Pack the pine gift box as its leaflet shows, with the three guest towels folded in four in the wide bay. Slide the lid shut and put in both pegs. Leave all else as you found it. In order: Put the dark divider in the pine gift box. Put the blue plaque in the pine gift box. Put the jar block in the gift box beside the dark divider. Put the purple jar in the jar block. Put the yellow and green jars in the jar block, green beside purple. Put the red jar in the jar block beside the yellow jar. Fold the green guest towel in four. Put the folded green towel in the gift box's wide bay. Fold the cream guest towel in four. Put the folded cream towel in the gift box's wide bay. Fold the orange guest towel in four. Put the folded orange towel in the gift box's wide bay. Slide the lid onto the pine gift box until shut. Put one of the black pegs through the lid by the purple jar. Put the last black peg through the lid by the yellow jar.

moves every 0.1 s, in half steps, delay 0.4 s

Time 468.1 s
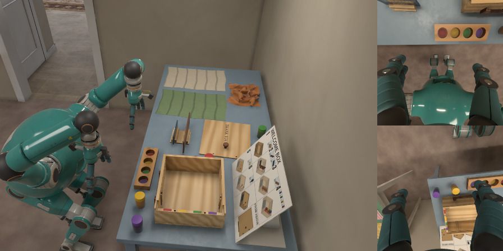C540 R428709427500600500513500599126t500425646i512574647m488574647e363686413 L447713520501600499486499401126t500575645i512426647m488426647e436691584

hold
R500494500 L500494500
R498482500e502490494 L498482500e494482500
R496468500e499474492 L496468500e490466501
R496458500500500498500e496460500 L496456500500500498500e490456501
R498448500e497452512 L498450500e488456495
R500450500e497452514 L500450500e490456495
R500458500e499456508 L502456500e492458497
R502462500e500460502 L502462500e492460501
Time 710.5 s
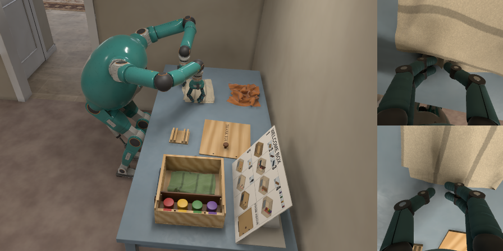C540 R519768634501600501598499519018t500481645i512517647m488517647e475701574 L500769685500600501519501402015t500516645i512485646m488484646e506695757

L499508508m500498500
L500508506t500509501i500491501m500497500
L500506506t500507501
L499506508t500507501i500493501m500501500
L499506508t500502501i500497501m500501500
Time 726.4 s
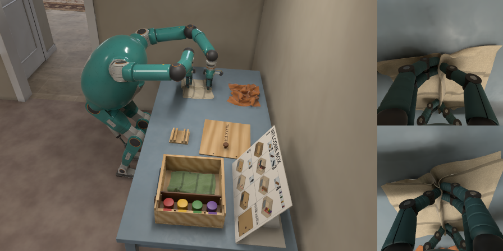C540 R507771678503600501514498599000t500494642i512509645m488508645e491705605 L541769673499600502486501401000t500507642i512491644m488491645e510703739

R500488500 L502486500
R500476500 L502474500t500486493m500512495
R498466500 L502466500
R498464500 L502464500
R498464500 L502464500
R498464500 L502464500m500513494
R498464502 L504464500
R498462502 L504460500
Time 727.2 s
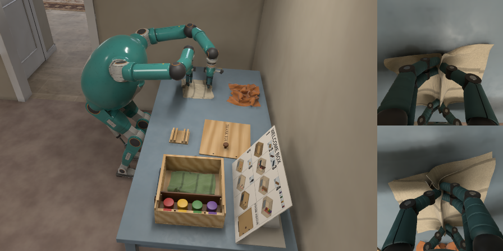C540 R507767678503600501514498599000t500494642i512508645m488508645e491702604 L541764674498600502486501401000t500506642i512492644m488491645e509701739

R498454500500498502500 L502456500500498500500
R498446500500496502500 L504446500
R496438500498496500500 L504438500500496500500
R496434500498496500500 L504434500
R496432502e489460509 L504432502498496500500
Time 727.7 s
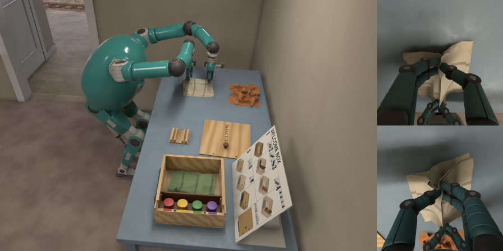C540 R507758678503600501514498599000t500494642i512508645m488508645e490698605 L541756673498600501486501401000t500506642i512492644m488491645e508696739

R496434502500496502500m500488494 L504434500498496500500
R496432502 L504434500500496498500
R496434500498496500500 L504434500500496498500
R496434500498496500500 L506432500500494500500
R494434502500496502500 L506434500
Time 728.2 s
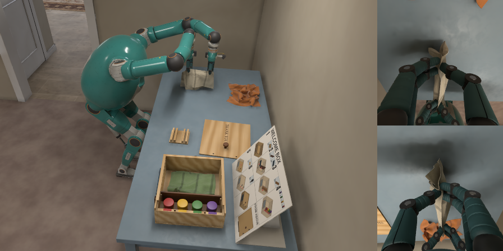C540 R507740678502600501511499599000t500494642i512508645m488508645e487689606 L541738673498600501488500401000t500506642i512492644m488491645e506689737

R496436502500496502500 L506438500500496500500
R494446502498496500500 L504448502500496498500
R494460502498496500500e489474511 L504460502
R494474502 L506474500
L506490500500498500500
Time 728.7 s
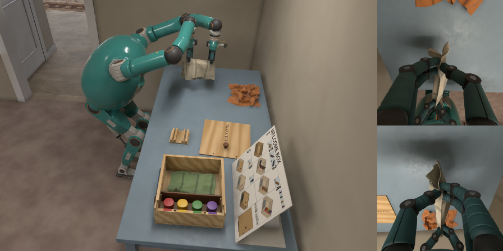C540 R507722678502600500508500600000t500494642i512508645m488508645e485681609 L541720673497600500492500400000t500507642i512492644m488491645e503682733

hold
hold
hold
hold
hold
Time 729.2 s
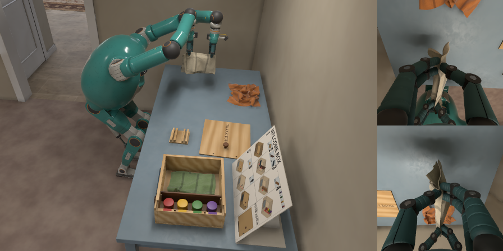C540 R507713678502600499506500600000t500494642i512508645m488508645e483676611 L541711673497600500493500400000t500507642i512492644m488491645e501678729

hold
hold
hold
hold
hold
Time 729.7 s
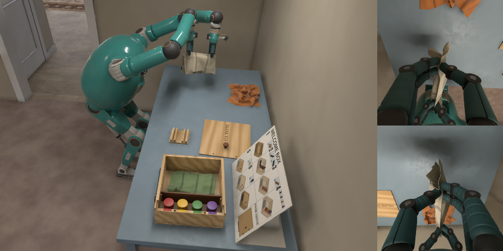C540 R507713678502600499506501600000t500494642i512508645m488508645e483676611 L541711674497600500494500400000t500507642i512492644m488491645e501678729

hold
hold
hold
hold
hold
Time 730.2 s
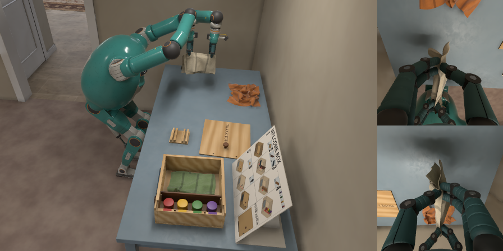C540 R507713678502600499506501600000t500494642i512508645m488508645e483676611 L541711674497600500494500400000t500507642i512492644m488491645e501678729

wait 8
B500499500
B501497500
B501495500
B501492500
B501490500
B501489500
B502487500
R496500502 B502485500
B502483500
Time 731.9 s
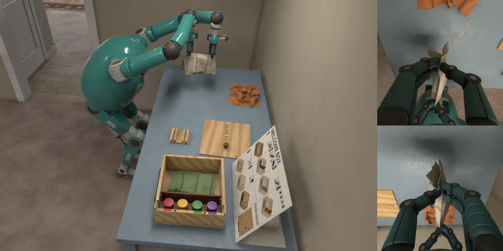C540 R507713676502600499506501600000t500494642i512508645m488508645e483676609 L541711671497600500494500400000t500507642i512492644m488491645e501678727

B502482500
B502480500
B503478500
B503476500
B503475500
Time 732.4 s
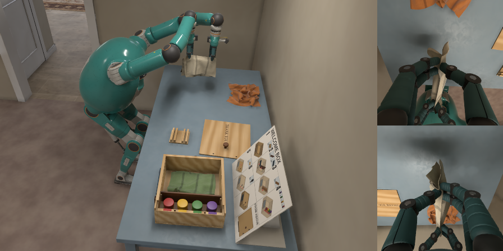C540 R507713668502600499506501600000t500494642i512508645m488508645e483676602 L541711663497600500494500400000t500507642i512492644m488491645e500678720

B503474500
B504472500
B504470500
B504469500
B504468500
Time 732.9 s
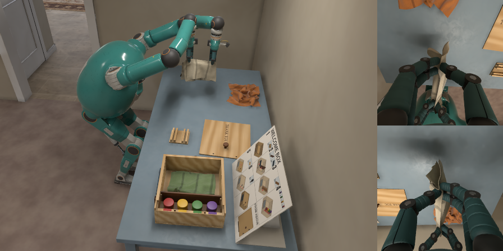C540 R507713655502600499506501600000t500494642i512508645m488508645e482676589 L541711650497600500494500400000t500507642i512492644m488491645e500678707

B504467500
B504466500
B504464499
B504463499
B505463500
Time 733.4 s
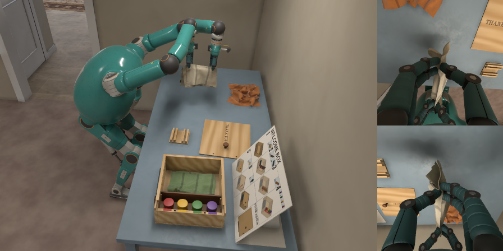C540 R507713638502600499506501600000t500494642i512508645m488508645e482676573 L541711633497600500494500400000t500507642i512492644m488491645e500678691

B505462500
B505462500
B505461500
B505460500
B505460500
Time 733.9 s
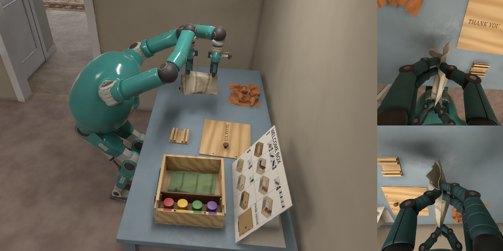C540 R506713618502600499506501600000t500494642i512508645m488508645e482676553 L540711613497600500494500400000t500507642i512492644m488491645e500678671

B505460500
B505460500
B505460500
B505459500
B505460500
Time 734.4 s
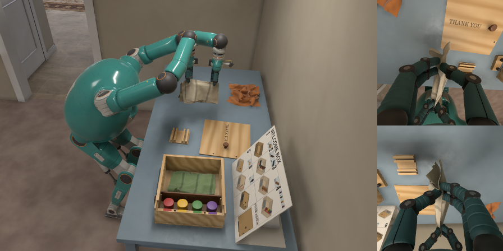C540 R506713596502600499506501600000t500494642i512508645m488508645e481676531 L540711591497600500493500400000t500507642i512492644m488491645e499678649

B505460500
B505460500
B504461500
B504461500
B505462500
